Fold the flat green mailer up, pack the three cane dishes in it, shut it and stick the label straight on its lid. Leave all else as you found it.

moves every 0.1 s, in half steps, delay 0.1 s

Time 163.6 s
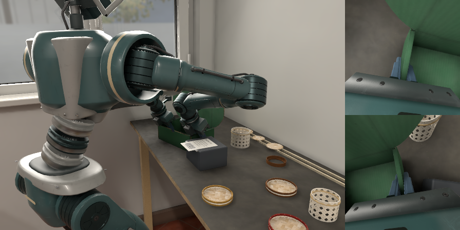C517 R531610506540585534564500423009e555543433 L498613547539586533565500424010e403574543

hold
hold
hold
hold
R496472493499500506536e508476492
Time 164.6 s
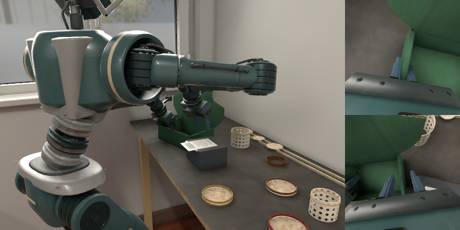C517 R530591502527591532575501433045e559530426 L498613547539586532564500423010e403574543

R513468505488466499500
R513474505488466499500
R513474505488466497500
R513476507486466497500
R513476507486464497500
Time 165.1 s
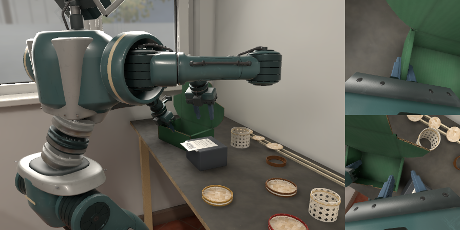C517 R532582503519594529592493462045e559523423 L498613547539586532564500423010e403574543

R513476505488464497500
R516478504488466499500
R513476505488466499500
R513476505488466497500
R513476505486464497500e498480508
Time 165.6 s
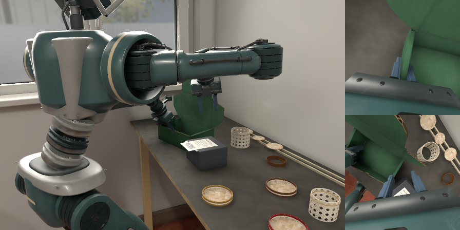C517 R535575503512596524599488496045e559519423 L498613547539586532564500423010e403574543

R513476505486464497500e498478508
R513476505488466497500
R516478504488466497500
R515478506488466497500
R513476505488466499500
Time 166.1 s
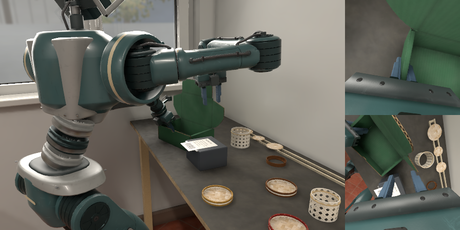C517 R539567504508598516595487530045e559515425 L498613547539586532564500423010e403574543

R513476505486464499500
R515478506486466497500
R516478512488468497497
R515484532489470502500
R514492553489476503497
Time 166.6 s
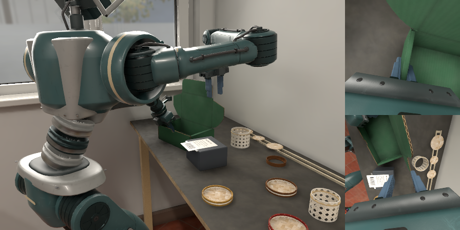C517 R542560507505600507580492560042e557512432 L498613547539586532564500423010e403574543

R498502561491488504497e480492567
R479506563495496503500e476492566
R467506560497500503497e475498562
R465504551497500503500e474498555
R478504532498500501497
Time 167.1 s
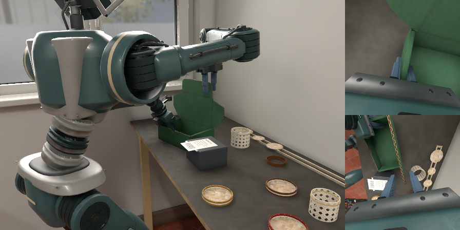C517 R536560522502600501576498565036e550510449 L498613547539586532564500423010e403574543

hold
R503504503500500502497
hold
R503504503500500500497
hold
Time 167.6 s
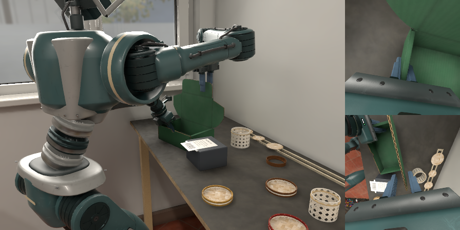C517 R535560523501600501576498565027e550510450 L498613547539586532564500423010e403575543

R503504505500500500497
hold
R503504503500500502497
hold
R503504503500500500497
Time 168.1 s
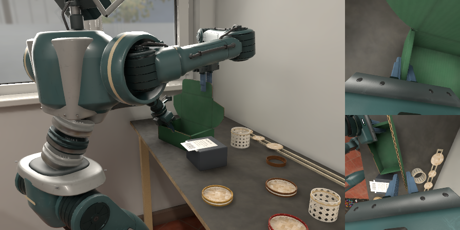C517 R535560523501600501576498565021e550510450 L498613547539586532564500423010e403575543

hold
R503502505500500500497
hold
R503504503498500501497
hold
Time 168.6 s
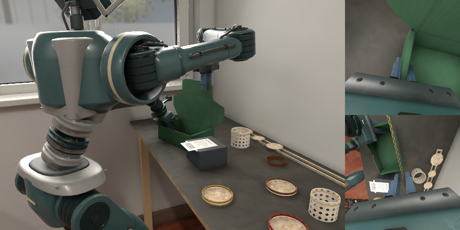C517 R535560523501600501576498565012e550510450 L498613547539586532564500423010e403575543

R503504505500500500497
R503504505
R501504502500500500497
hold
hold
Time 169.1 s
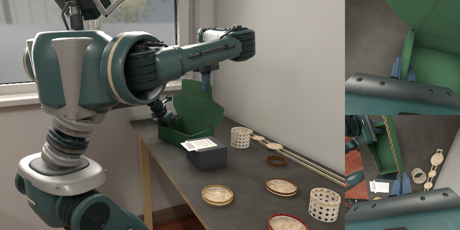C517 R535560523502600501577498564003e550510450 L498613547539586532564500423010e403575543

hold
R503504503500500502497
hold
hold
R501504502509498488506
R498504500520498476500
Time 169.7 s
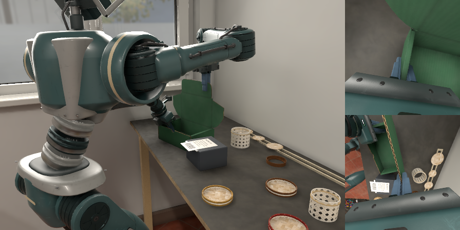C517 R535560523502600502577497564002e550510449 L498613547539586532564500423010e403575543

R499506498523500473500
R498506500523500473500
R500506500524500471500
R500508500524498471500
R500508500524498471500
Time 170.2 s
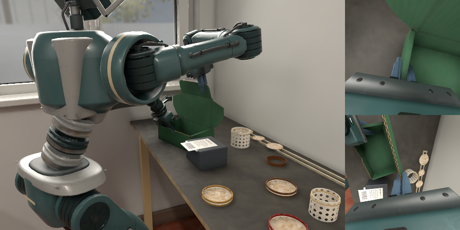C517 R533560522528593524571463559002e553508443 L498613547539586532564500423010e403575543

R500508500524500471500e501494494
R502510500524500471500e500496498
R502510500524500471500e499502504
R502510500524500471500e498506510
R502510500524500471500
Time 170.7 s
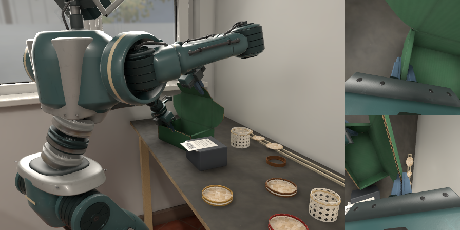C517 R531562521551574544557433547002e553508443 L498613547539586532564500423010e403574543

R502512500524500471500
R502512500524500471500
R504512501523500473500
R504512501521500472500
R504512501521502472500
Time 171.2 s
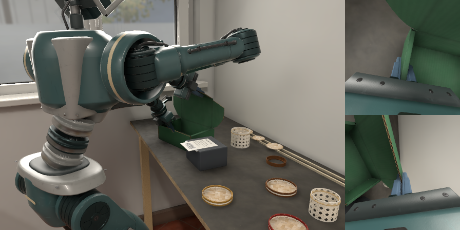C517 R530564520568546558535411529002e551514449 L498613547539586532564500423010e403574543

R504512501524502471500e486522534
R506512501524502471500e481522537
R505512503523502473500e481524535
R505510503518502476500
R505508503515502479500e489530520
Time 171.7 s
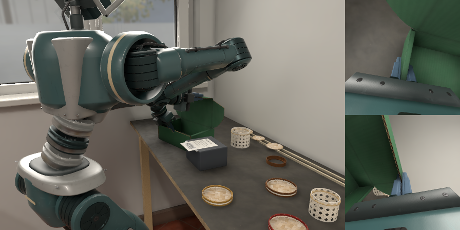C517 R529566519575512565510401508002e546520459 L498613547539586532564500423010e403575543

R505508505514502483500e509586480
R507508504520502478500e518622453
R508512502523502475500e503608462
R505506503514502483500e496558481
hold
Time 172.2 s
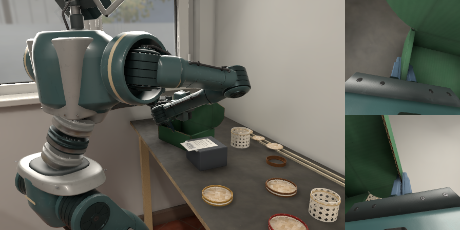C517 R530568519575486564489401491002e547543452 L498613547539586533564500424010e403575543

R505502503
hold
hold
R503498503492502508500e506508485
R503494503482502522510
R503494503477502527506
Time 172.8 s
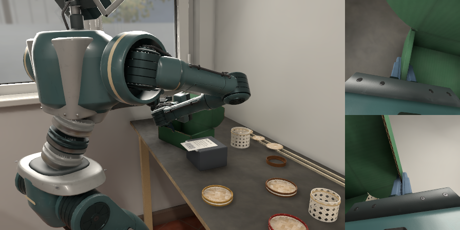C517 R530567519576493565495400496004e549543448 L498613547539586533564500424010e403574543

R503498503475500527510
R508496500477500527500
R511496497477500527539
R514496491474500529500
R518494484474500529500
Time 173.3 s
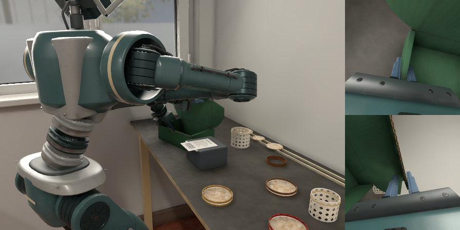C517 R531565518574528562521404518032e553539442 L498613547539586532565500424010e403574543

R526490467476500529500
R534488453478500530540
R536496447484506531540
R533504448492514531540
R532512454501520531540e508494440
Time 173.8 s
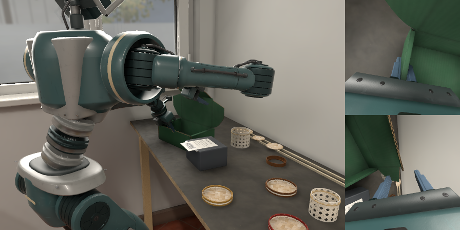C517 R539562506563558552548419533072e558533424 L498613547539586532565500424010e403574543

R530518460505522530534e506496442 L499538504503498497521
R528518461506524528500e503500447 L500520502
R528518461506524528500e501496445 L498496501504498499533
R526518461506522528500e498496442 L494464501503498497500
R523516458507522529500 L490430498497500497540
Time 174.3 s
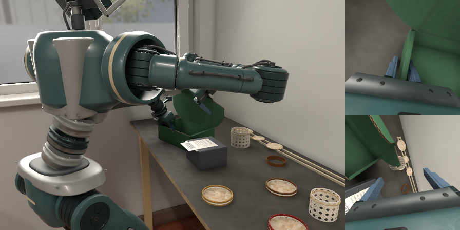C517 R546566494555572542574435516110e559532408 L498612547538587532565500424035e403574544

R522518452505522530500 L481412502491502502540
R521522446503518530500 L472410512486508507540
R515530431499508529500 L469434536487518511533
R504536415495496528500 L465462561490528514500
R498540407492484525500 L466480574495534513500
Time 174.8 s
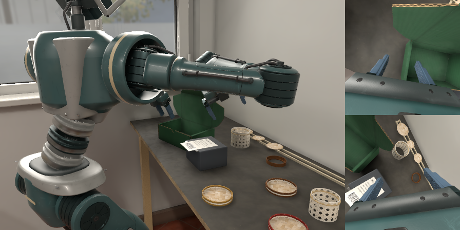C517 R551572478538585537591458503110e553528383 L491591552535592520557496418080e399564552

R494542404490476522500 L465486578495536511500
R489542401491474520500 L465488578495534513500
R485538402491474518500 L466490574495532511500
R478536404491474518500e428458431 L478494546498522508500
R472538405489476518500e433464445 L492498517
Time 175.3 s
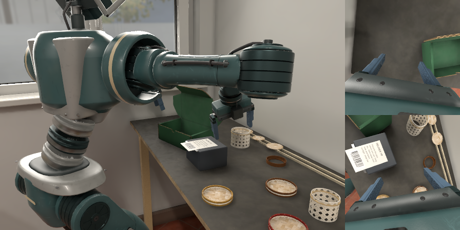C517 R548583450511593535594479526110e533515357 L482587573529596505529497404090e394555557

R465538407490478516500e437464454
R460540410492478517500
R459544416492480515500
R461552423493484511500
R464558429494488507500
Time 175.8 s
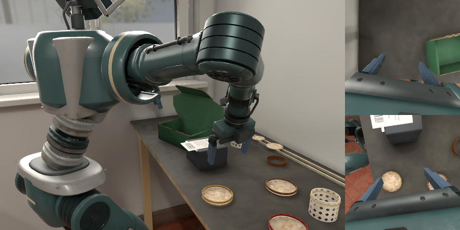C517 R537594426490595528589495545110e519506348 L481587573528596505527497404090e394555557

R468558437497492505500e484490496
R479538460497496503500e491498496
R491514486498498501500
R500502498
hold
